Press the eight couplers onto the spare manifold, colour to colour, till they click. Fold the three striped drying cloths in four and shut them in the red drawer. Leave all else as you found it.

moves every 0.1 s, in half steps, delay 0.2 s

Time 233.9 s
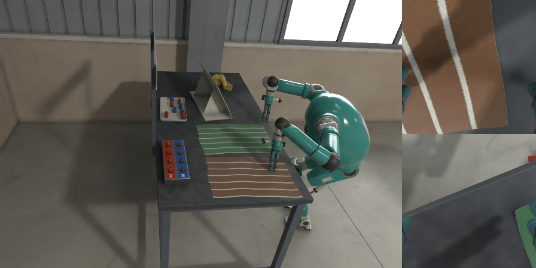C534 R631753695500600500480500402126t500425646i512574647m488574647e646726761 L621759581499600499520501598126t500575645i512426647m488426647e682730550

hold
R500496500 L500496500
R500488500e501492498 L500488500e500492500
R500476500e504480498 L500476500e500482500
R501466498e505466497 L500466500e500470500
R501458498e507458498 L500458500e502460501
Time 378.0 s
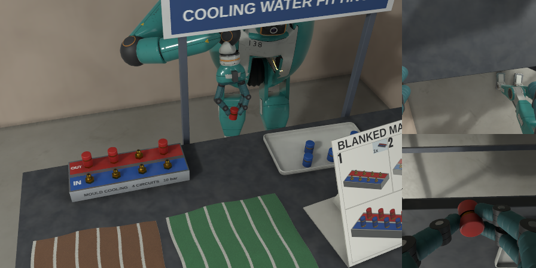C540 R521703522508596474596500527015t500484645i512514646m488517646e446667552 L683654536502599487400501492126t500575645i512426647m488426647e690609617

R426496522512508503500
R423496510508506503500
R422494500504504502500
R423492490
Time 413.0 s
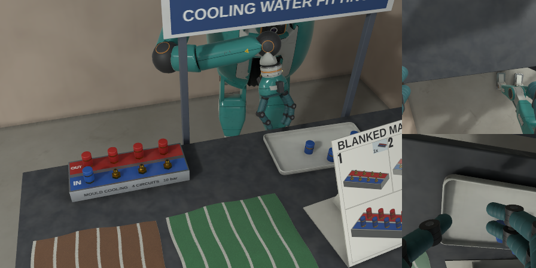C540 R561703503518593468588500547037t500473645i512527646m488527647e481665534 L683654536502599487400501492126t500575645i512426647m488426647e690609617

R558498470496490498500
R542498479496492498500
R521500488
R506500496500498500500
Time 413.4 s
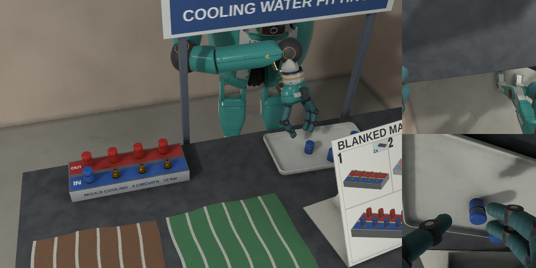C540 R575703496521592468584500555037t500473645i512527646m488527647e492663532 L683654536502599487400501492126t500575645i512426647m488426647e690609617

R500500500
hold
hold
R500506498
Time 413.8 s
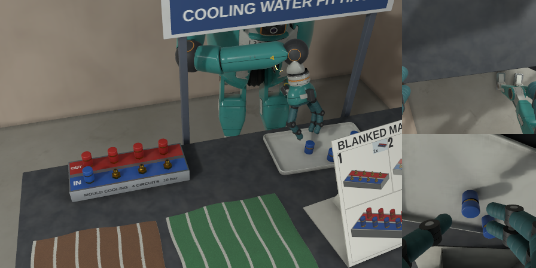C540 R577703495522592468583500556037t500473645i512527646m488527647e493662532 L683654536502599487400501492126t500575645i512426647m488426647e690609617

R502514496
R507522492
R507526490498500500500
R507528490
R507528490
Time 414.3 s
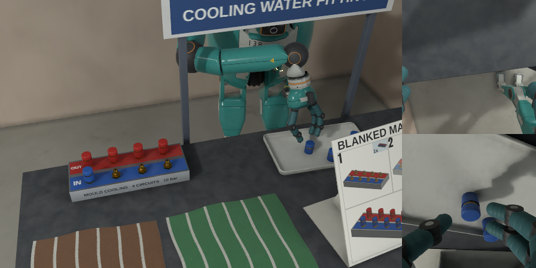C540 R578707494522592468583500556037t500473645i512527646m488527647e494664533 L683654536502599487400501492126t500575645i512426647m488426647e690609617

R505524492
R504516494
R502508496
hold
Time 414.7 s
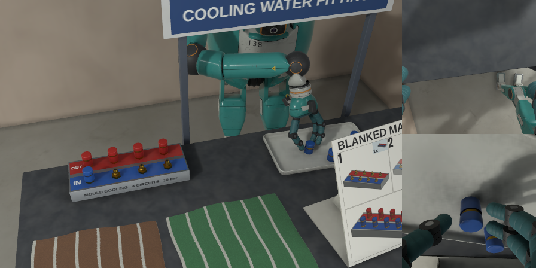C540 R579712492522592467583500556037t500473645i512527646m488527647e496666534 L683654536502599487400501492126t500575645i512426647m488426647e690609617

hold
hold
Rt500505500i500495500m500494499
hold
hold
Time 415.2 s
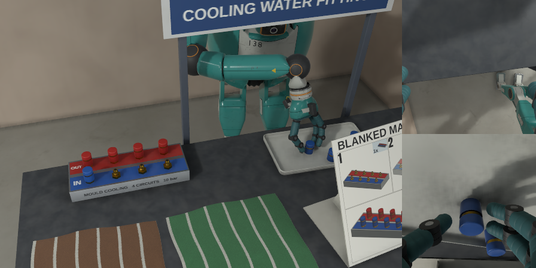C540 R579713492522592467583500556036t500473645i512526646m488526647e496666534 L683654536502599487400501492126t500575645i512426647m488426647e690609617

Rt500505500i500495500m500495500
Rt500504500i500496500m500496500
Rt500504500i500496500m500496500
Rt500504500i500496500m500495500
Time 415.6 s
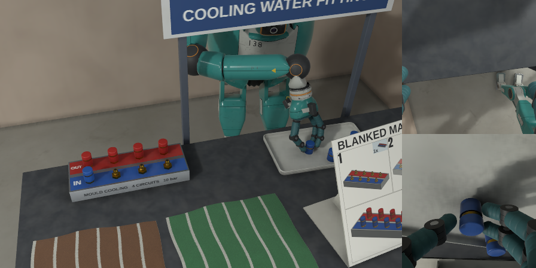C540 R579713492522592467583500556023t500480645i512520646m488520646e496666534 L683654536502599487400501492126t500575645i512426647m488426647e690609617

Rt500499500i500495500
Rt500504499i500497499m500497499
Rt500516494i500489496m500489496
Rt500527487i500483492m500482492
Rt500529485i500480491m500479491
